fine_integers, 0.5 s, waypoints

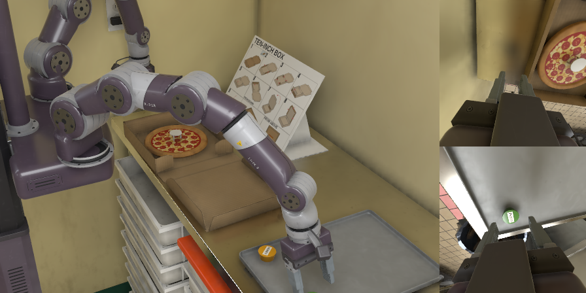R 412 -644 955, 14 -18 -97, 99 5 13, 67. L 365 325 991, 0 -1 -100, 6 -100 1, 33. Base. Camera -142 -1357 1788, 37 79 -49, 90 -43 0
41191,-64365,95472,20166,20983,-484,6666,36481,32509,99102,31328,904,-35,3273,0,0,0

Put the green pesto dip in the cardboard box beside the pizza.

41229,-64527,91739,20177,20994,-478,6666,36502,32486,99108,31322,903,-40,3273,2,14,1
